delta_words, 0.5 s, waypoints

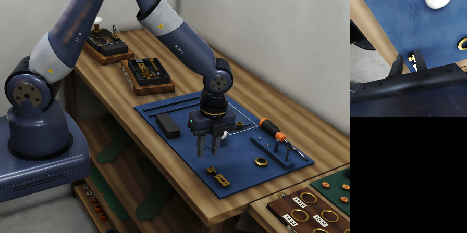R 132 694 945, 0 100 1, 93 0 36, 30. Base. Camera 755, 4 53 85, 100 -7 0

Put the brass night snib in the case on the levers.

R right 12 down 19 near 29 tipaway 0 B500500500
